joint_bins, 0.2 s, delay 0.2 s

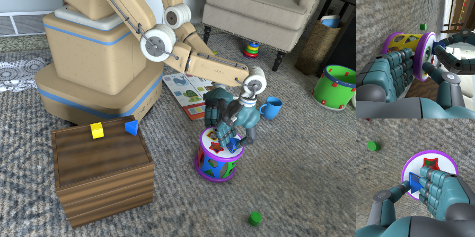R joints 64 9 45 5 -82 -149, 716 -184 211, 3 -6 -100, -95 32 -5, 21, tips 0 -25 179, 43 22 183, 14 22 183, -14 22 183, -43 22 183. L joints 47 -1 39 75 -46 76, 643 -82 159, 33 -80 -50, 19 -47 87, 26, tips 0 32 181, 43 -19 183, 14 -19 183, -14 -19 183, -43 -19 183. Torso joints 60. Camera 684 -884 882, -21 71 -67, 92 37 10

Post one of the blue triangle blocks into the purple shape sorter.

129 128 125 130 130 128 10 128 128 128 128 128 128 128 128 128 128 128 128 128 128 128 128 128 128 128 128 128 17 128 128 128 128 128 128 128 128 128 128 128 128 128 128 128 128
